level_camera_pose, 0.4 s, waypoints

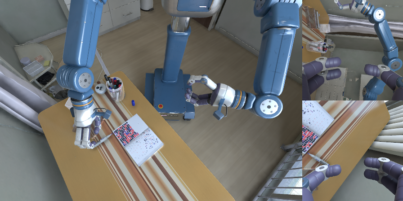R -198 530 146, 2 88 -48, -8 -47 -88, 38, tips 0 -28 129, 12 27 130, -12 27 130. L 126 413 292, -93 11 35, -11 -99 3, 39, tips 0 29 130, 12 -27 131, -12 -27 131. Camera 824, 1 87 50, 100 -2 0
R451632286502588452492453412038t500500500i500500500m500500500 L531603323407511535489401503039t500500500i500500500m500500500

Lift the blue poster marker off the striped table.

R445645298496597475532478408039 L528600324407502537498400501039
